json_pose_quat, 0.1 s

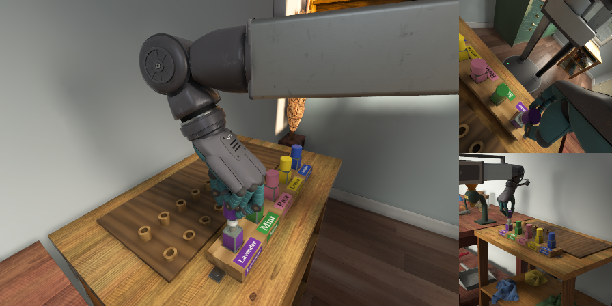R 641 191 128, 18 2 -98, -98 -12 -19, 23, tips 15 26 122, 24 64 123, 6 64 123, -8 29 64, -17 31 57. Camera 498 428 367, 47 -75 -46, -85 -52 -2
{"arm": {"position": [0.641, 0.191, 0.128], "rotation": [0.070, -0.746, 0.660, -0.062], "gripper": 0.023, "thumb": [0.015, 0.026, 0.122], "index": [0.024, 0.064, 0.123], "middle": [0.006, 0.064, 0.123], "ring": [-0.008, 0.029, 0.064], "little": [-0.017, 0.031, 0.057]}}

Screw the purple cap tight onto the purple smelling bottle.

{"arm": {"gripper": 0.009, "thumb": [0.016, 0.034, 0.120], "index": [0.023, 0.056, 0.121], "middle": [0.006, 0.059, 0.122], "ring": [-0.009, 0.029, 0.063], "little": [-0.016, 0.031, 0.057]}}
